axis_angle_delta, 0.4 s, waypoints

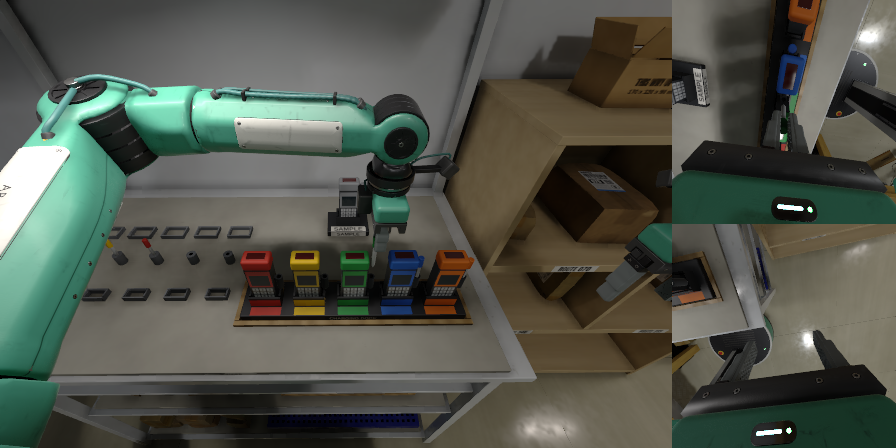R 403 -434 219, 0 -1 -100, 8 -100 1, 80. L 484 -51 215, 0 0 -100, -100 -7 0, 10. Base. Camera 138 3 571, 74 5 -68, 7 -100 0

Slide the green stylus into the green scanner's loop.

right position: 0.0 0.0 0.0; rotation: -1.00 0.02 -0.05 0.1
left position: -0.1 0.0 -3.9; rotation: -0.49 -0.82 0.28 0.1; gripper: 0.0
base: 0.0 0.0 0.0
